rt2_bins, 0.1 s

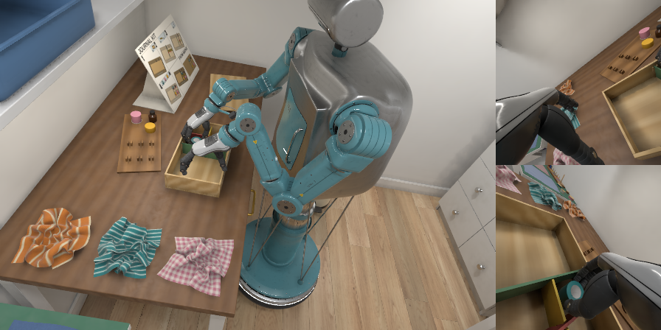R 410 -181 54, 0 0 -100, 95 31 0, 34, tips 15 23 124, 21 72 125, 4 72 125. L 400 92 180, -1 0 -100, -100 0 1, 96, tips 15 12 123, 21 -106 124, 4 -106 125. Base. Camera 465 742 853, -20 -69 -70, -98 15 14

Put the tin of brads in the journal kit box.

0 128 128 128 128 128 128 203 128 128 128 128 128 128 128 128 128 128 128 128 128 128 128 0 128 128 128 128 128 128 128 128 128 128 128 128
